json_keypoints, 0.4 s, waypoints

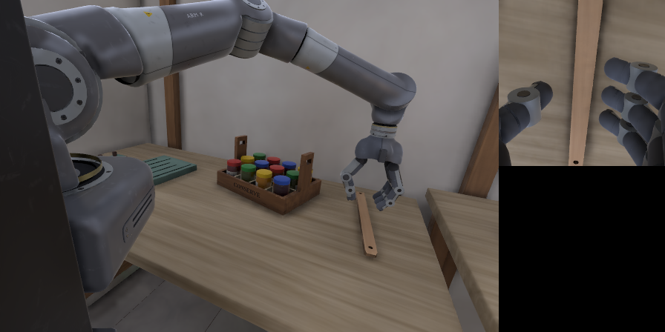R 380 -614 71, 1 0 -100, -37 -93 0, 49, tips 0 -42 176, 30 30 178, 0 31 178, -30 31 178. Base. Camera -227 -222 364, 94 -8 -33, -7 -100 5
{"arm": {"points": [378.9, -614.2, 191.1, 392.7, -582.1, 71.1, 367.1, -646.6, 71.0], "thumb": [0.0, -42.1, 176.1], "index": [30.3, 29.9, 178.1], "middle": [0.0, 30.5, 178.2], "ring": [-30.3, 31.0, 178.0]}, "base": [0.0, 0.0, 0.000]}

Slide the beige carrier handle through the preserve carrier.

{"arm": {"points": [343.8, -603.7, 167.2, 356.2, -576.9, 47.4, 333.7, -630.0, 47.1], "thumb": [0.0, -33.1, 176.1], "index": [30.3, 28.7, 178.1], "middle": [0.0, 29.1, 177.2], "ring": [-30.3, 28.6, 178.0]}}
